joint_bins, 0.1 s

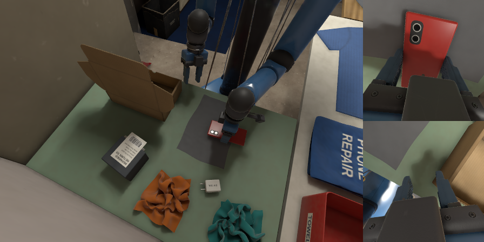R joints -16 -8 137 -1 -107 -33, 411 -128 103, 37 8 -93, 70 -68 21, 45. L joints -15 21 89 0 -111 -68, 540 91 31, 0 1 -100, -99 -12 0, 71. Torso joints 638. Base. Camera 889 78 702, -41 -23 -88, -45 89 -2

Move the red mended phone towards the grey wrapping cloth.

128 128 128 128 128 128 121 123 128 128 128 128 129 167 128 128 128 128
